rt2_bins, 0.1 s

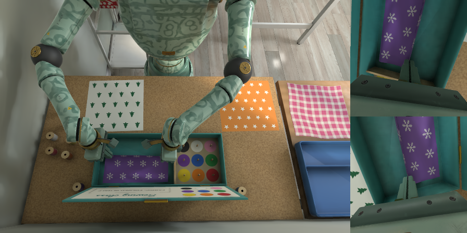R 615 -231 37, 18 19 -96, 98 0 18, 2. L 619 -20 38, 18 -22 -96, -98 0 -18, 2. Base. Camera 775 1 842, -37 3 -93, 1 100 3

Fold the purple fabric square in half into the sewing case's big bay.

0 125 128 125 128 131 128 243 124 128 125 128 130 128 244 128 128 128
